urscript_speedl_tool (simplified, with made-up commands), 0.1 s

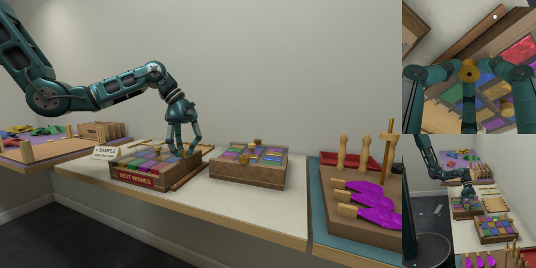R -63 172 561, 0 100 0, -99 0 14, 24, tips 0 -20 152, 18 10 152, -17 10 152. Base. Camera 261, -1 21 98, 100 4 0

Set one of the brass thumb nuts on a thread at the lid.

speedl(in_tool([-0.001, 0.003, 0.006, 0.00, 0.00, 0.00]), a=5)
rq_move(239)
set_thumb([0.000, 0.000, 0.000])
set_index([0.000, 0.000, 0.000])
set_middle([0.000, 0.000, 0.000])
set_base([0.000, 0.000, 0.00])
